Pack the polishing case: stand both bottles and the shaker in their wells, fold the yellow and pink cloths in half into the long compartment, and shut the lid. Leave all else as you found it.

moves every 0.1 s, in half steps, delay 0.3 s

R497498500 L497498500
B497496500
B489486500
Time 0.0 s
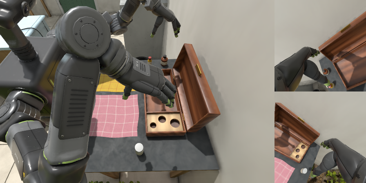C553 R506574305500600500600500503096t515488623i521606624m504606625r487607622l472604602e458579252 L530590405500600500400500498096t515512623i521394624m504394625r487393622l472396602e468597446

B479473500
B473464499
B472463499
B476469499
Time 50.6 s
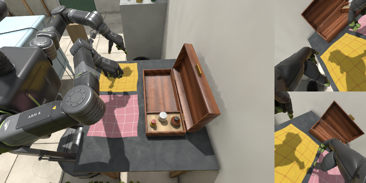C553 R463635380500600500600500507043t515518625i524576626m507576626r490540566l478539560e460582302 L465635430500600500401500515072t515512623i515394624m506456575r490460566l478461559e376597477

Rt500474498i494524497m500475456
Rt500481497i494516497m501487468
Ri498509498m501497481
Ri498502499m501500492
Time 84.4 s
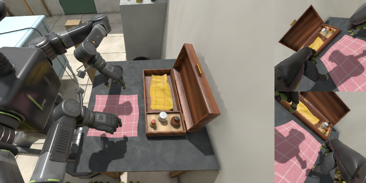C553 R466643311500600500599500511048t515503624i515590626m506544574r490540566l478539560e443588229 L467636360501600500401501514048t515497624i515410626m506456574r490460566l478461559e446596443

L497514500500500500500
hold
L497498500
hold
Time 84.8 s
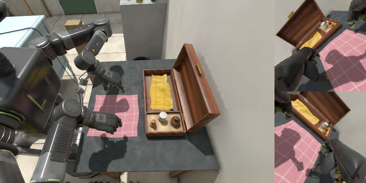C553 R466643311500600500599500511048t515503624i515590626m506544574r490540566l478539560e443588229 L466644361500600500401500511048t515497624i515410626m506456574r490460566l478461559e446600443

hold
hold
R499498502 L499498502
hold
R499498502
R499498502
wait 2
R494526500 L497526500
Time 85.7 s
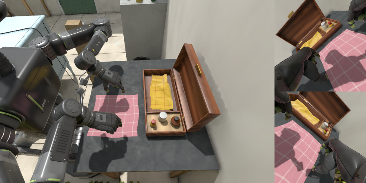C553 R466643311500600500599500511048t515503624i515590626m506544574r490540566l478539560e443588230 L466644361500600500401500511048t515497624i515410626m506456574r490460566l478461559e446600443

R493554502 L496552502
R490566502500502500500 L496566502
R493556502 L496556502
R496540502 L496540502
R497526500 L496526502
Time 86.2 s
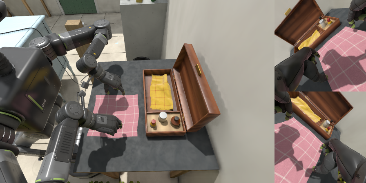C553 R465653312500600500600500510048t515503624i515590626m506544574r490540566l478539560e444594230 L466653361500600500401500511048t515497624i515410626m506456574r490460566l478461559e446605443

R497518500 L497518500
R497516500 L500516500
R499510502
hold
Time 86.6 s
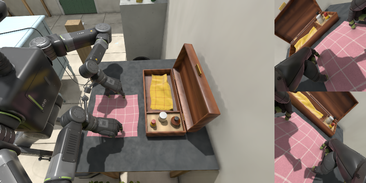C553 R465659312500600500600500510048t515503624i515590626m506544574r490540566l478539560e445598231 L465659361500600500401500511048t515497624i515410626m506456574r490460566l478461559e445610443

hold
R498502499 Lt502493500i507506500
Lt504477500i506516500
Lt503475502i506510502
L497504500500502500500t502477501i504507502
